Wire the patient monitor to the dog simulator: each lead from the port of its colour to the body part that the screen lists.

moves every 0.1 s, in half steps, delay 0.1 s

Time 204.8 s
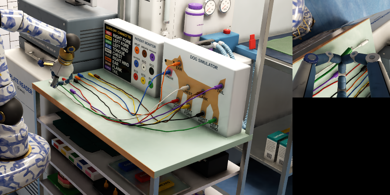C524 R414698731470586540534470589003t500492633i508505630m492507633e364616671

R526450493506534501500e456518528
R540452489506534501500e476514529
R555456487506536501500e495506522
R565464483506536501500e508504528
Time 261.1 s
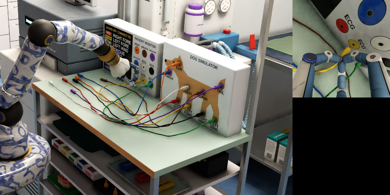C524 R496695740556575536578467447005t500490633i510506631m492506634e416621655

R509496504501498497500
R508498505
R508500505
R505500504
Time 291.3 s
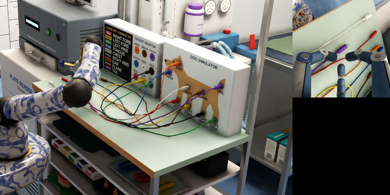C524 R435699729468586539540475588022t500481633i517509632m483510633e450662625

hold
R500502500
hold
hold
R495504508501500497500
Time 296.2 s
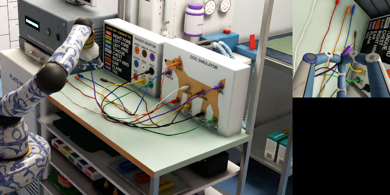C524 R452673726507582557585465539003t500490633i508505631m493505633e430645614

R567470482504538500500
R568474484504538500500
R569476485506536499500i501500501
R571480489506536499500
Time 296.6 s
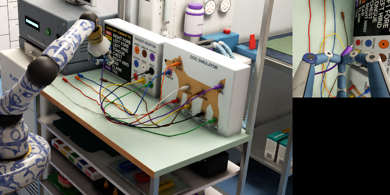C524 R467666722522580556593465513004t500490633i509505631m493505633e423639614

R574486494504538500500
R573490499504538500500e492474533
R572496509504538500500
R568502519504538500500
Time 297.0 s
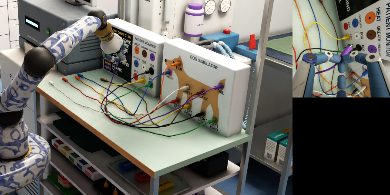C524 R484663720537578550593465485004t500490633i509505632m493505633e421634620

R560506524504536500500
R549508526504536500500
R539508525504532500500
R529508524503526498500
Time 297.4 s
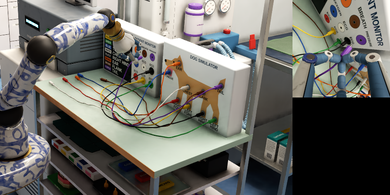C524 R498664724549577541585467458004t500490633i509505632m493505633e420627633

R522506517502516499500
R516504514501506497500
R507504507501502497500
hold
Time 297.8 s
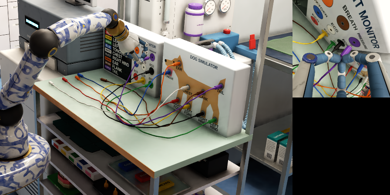C524 R503665728555576535579468447004t500490633i509505632m493505633e420625641

hold
hold
R501498502500502500500e507502503
R504498502500506500500
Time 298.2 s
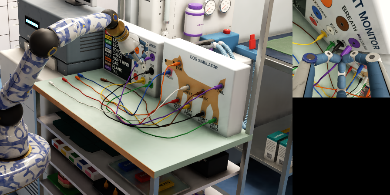C524 R504665728556575535578467447004t500490633i509505632m493505633e420625641

R505500504500508500500
R503500505498506501500
R505500504
R508500505
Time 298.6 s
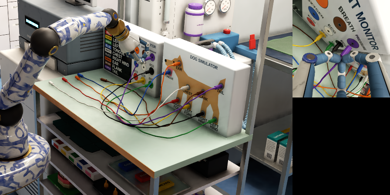C524 R504665729557576532576467443004t500490633i509505632m493505633e421625643

R508500505
R506500506
R507500503
R506500501
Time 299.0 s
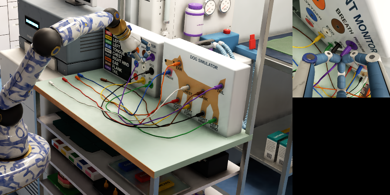C524 R506665730557576532576467443004t500490633i509505631m492505633e422626645

R505502504
R504504507
R504500507
R503496505
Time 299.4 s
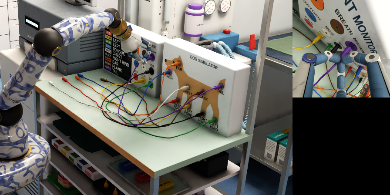C524 R506665730557576532576467443004t500489633i508504630m491505634e423626645

R505496504
R506500501
hold
hold
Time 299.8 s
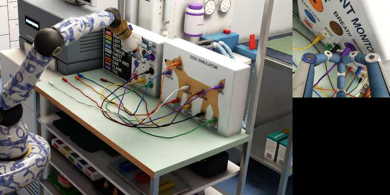C524 R507665731557576532576467443005t500489633i508505631m490505634e423626645

hold
R501500502t500502499
R500500500t500501499i502501501m501499498
R500500500502498496500t500499499m499500498
R500502500506496494500m499501498
R499504498509492487500t500498500i502501501
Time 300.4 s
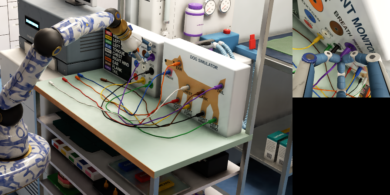C524 R507665731557575533576467444006t500489633i509505631m490506634e423626645

R499504498513488483500
R497504499514488482500i501501501e482498464
R499504498513488483500
R499504498509490487500
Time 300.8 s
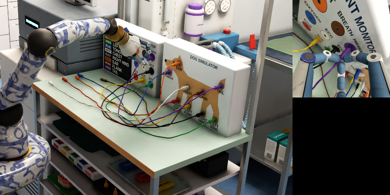C524 R507666731563565543575462446009t500487633i511506632m490506632e418625639

R499504498506492491500
hold
hold
Ri499499500
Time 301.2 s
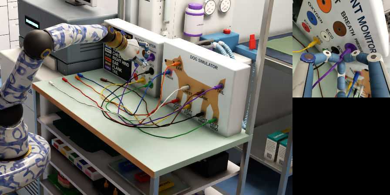C524 R507666731565558550576459449010t500487633i511507633m489506632e417625635

R500500500t500505500i500499500m504497500
hold
Rt500505500m504497500
Rt500502498i496498498m503498498
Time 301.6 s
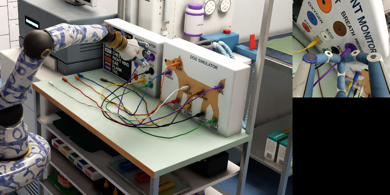C524 R507666731565558550576459449006t500490633i512506633m491505633e417625635

Rt500506496i491495495m508495494
Rt500508494i488494492m511493491
Ri490494493
Rt500509494i492495495m511493491
Rt500510494i493496495m513492490
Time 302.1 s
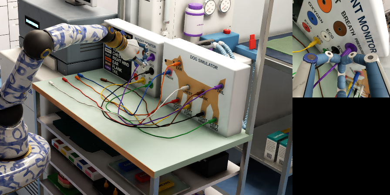C524 R507666731565558550576459449001t500491633i505503629m492506633e417625635

Rt500511492i491495493m514491488
Rm515490488
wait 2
R502496503
R503492505
R505490504
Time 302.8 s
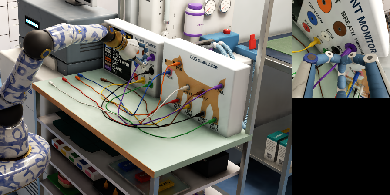C524 R506666731565558550576460449001t500491633i505503630m492506633e417625635

R506490506
R507494507
R508498509
R511500510
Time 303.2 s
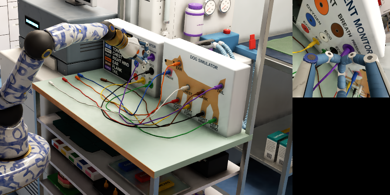C524 R507665731564558550576460449001t500491633i505503630m492506634e417625635

R511502510
hold
hold
R512502511
R516502514
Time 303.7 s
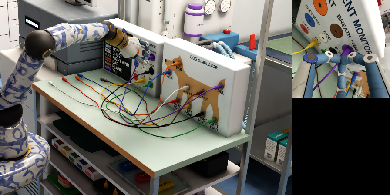C524 R507664732565558549576460449001t500491633i505503629m492506633e418625636

R517502515
R518504517
hold
hold
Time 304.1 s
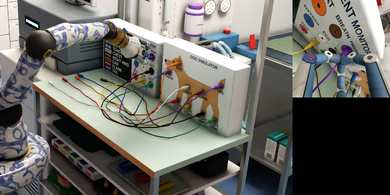C524 R508664732565558549576460449001t500490632i505503628m491505633e419625637

R512504511t500511494i493496496m514492490
R508502509t500509496i495497498m512493493
R502500503t500508496i497498499m510494494
R497500499t500507497i498499500m508495495
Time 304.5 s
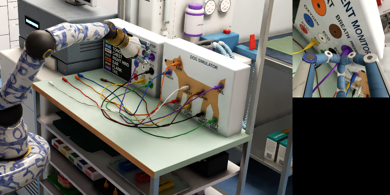C524 R508664732565558549576460449001t500490632i505503629m491505633e418625636

Rt500506497i499499500m507496496
Rt500505497i500499500
Rt500504497m505496496
hold
Rt500503498i501500500m505496497
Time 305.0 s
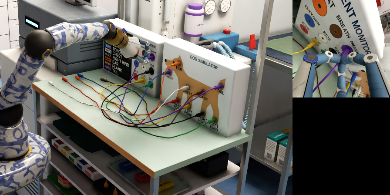C524 R508664732565558550576459449002t500491633i505503630m491506634e417625636

Rt500500499i503501501m502498498
R500500500t500495499i507504502m497501499
Rt500491500i510506502m493503499
Rt500491500m492504499
Rt500494500
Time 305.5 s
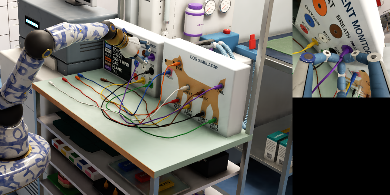C524 R508664732565558550576459449014t500485633i513507632m488507632e417625636

hold
Rm499500500
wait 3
R492496495
R484492489
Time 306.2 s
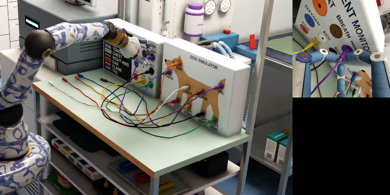C524 R508664732565558550576459449022t500481633i516510633m483509632e417625636

R473490486
R464492487499496498500
R450492489497488499500e488510458
R438496492494478501500
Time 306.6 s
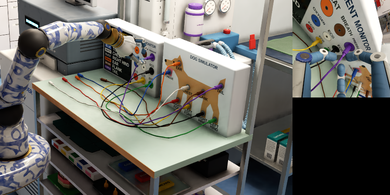C524 R502662729564558550576459450022t500481633i516510633m483509632e412623633

R429502492492470503500
R422506499489466502500
R419510503489464502500
R418514509489462502500
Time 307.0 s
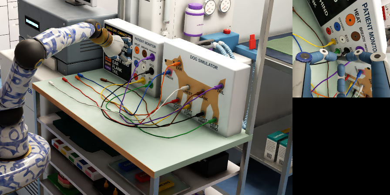C524 R486663728553561559585457469022t500481633i516510633m483509632e413630620

R420516512488462503500
R421518514488464503500
R421522517489462502500
R421524517489462502500
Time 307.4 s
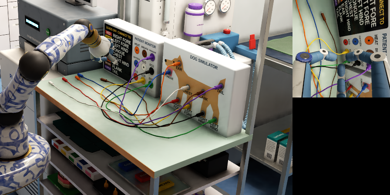C524 R468666730536567565590456496022t500481633i516510633m483509632e418636613

R425526519488462503500e544528506
R424526522488462503500e545526512
R426528521489464505500e542520518
R426528521489464502500
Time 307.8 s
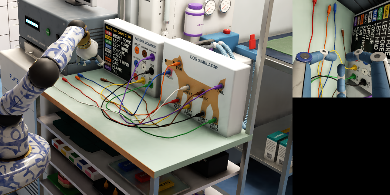C524 R450672734516573566587458525022t500481633i516510633m483509632e426642614

R427530522489462502500
R428532524489462502500
R429534523489464502500
R430536525489464502500
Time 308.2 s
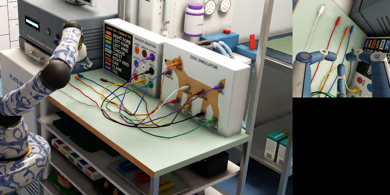C524 R433679739497578562577462552022t500481633i516510633m483509632e434644620

R433540525488464503500
R435540524488464503500
R444540523489464502500e538516564
R452540521491466501500e538520564
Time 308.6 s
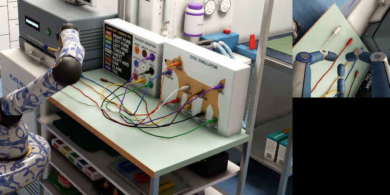C524 R418688745480583551560468574022t500481633i516510633m483509632e442645632

R464538518492470503500
R474534514492476503500
R485526510496486500500
R490518506497494499500
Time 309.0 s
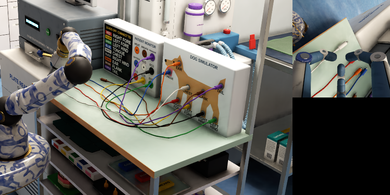C524 R409697749468586540541475588022t500481633i516510633m483509632e449649645

R496510500500498500500
R500504500
hold
hold
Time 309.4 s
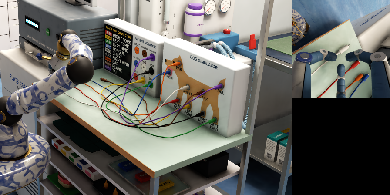C524 R408699749467586538539475589022t500481633i516510633m483509632e450650647

R494506509
R488514515
R486528516500498500500
R487538513
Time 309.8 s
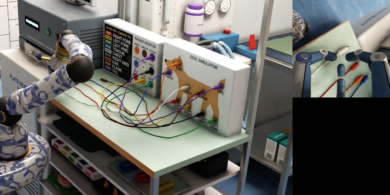C524 R406701751468586538539475589022t500481633i516510633m483509632e450649649

R492534510
R497524502
R499512498500498500500
Rt500503501m501499501
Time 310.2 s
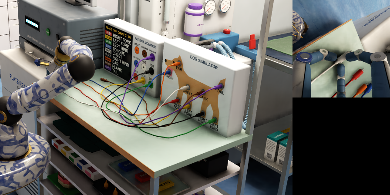C524 R405708753467586538538475589022t500481632i516510633m484510632e450650652

R502506499t500504501m503498501
Rt500504501
R502506499t500504500m503497500
Rt500504500i500499500m503497500
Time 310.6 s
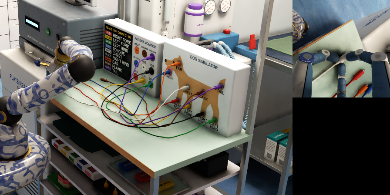C524 R405708753467587538537475590018t500485632i517510633m487509632e450650652

Rm503497500
Rt500502498i495497497m503497497
R502506499
hold
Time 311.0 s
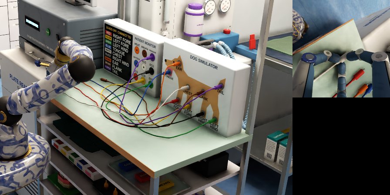C524 R405708753467587538537475589015t500488632i518510632m489508632e450650651

R502502499i497499500
R500500500i499500502
R500498500i500500502m501497499
R500494500
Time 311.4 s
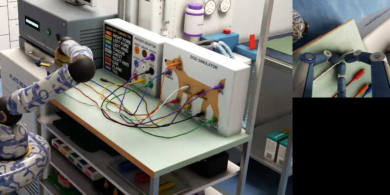C524 R405708753467587538537475590011t500489631i514508630m490507631e451650651

R500490500
R500486500t500502500i497498499m502498500e500500500
R500482500t500502499i496498498m503498499
R500480500t500503499i496497497m504498498
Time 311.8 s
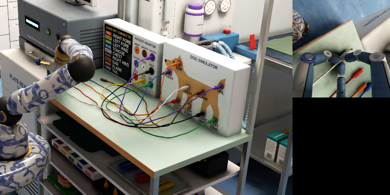C524 R405706753467586538537475590010t500489631i514508631m490506631e450650651

R500478500t500504498i496497498m505497497
R500480500t500505498m506497497
R500488500i496498498m507495495
Rt500506497i496498498m508495495
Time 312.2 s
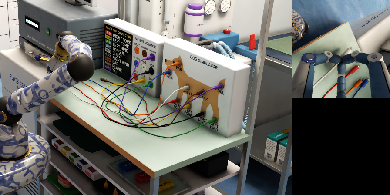C524 R405702752467587538537475590006t500490631i510505629m491506631e450649651

Rt500507496i496498498m509494494
Ri496498498m509493493
Rt500508495i496497498m510492492
Rt500508495i495497498
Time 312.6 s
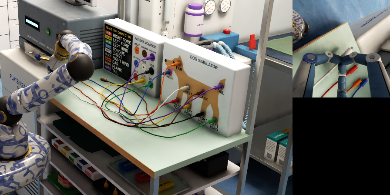C524 R405701753467587538537475590002t500491631i507504627m493507632e450649651

Ri496498498m509492492
R500494500500504500500t500506497i498499500m507493494
R500486500502508499500t500504498i500500501m506494496
R503474498502516499500t500503498i502501502m504495497
